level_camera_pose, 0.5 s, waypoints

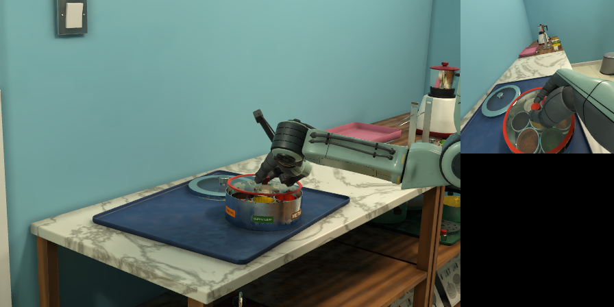R 99 455 1591, -50 67 55, 74 0 67, 8, tips 20 37 148, 21 74 150, 8 54 75, -14 52 68. Base. Camera 566, 1 24 97, 100 -3 0
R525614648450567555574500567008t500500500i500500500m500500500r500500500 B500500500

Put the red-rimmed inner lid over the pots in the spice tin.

R525620648450567555574499567000t501507498i501494499
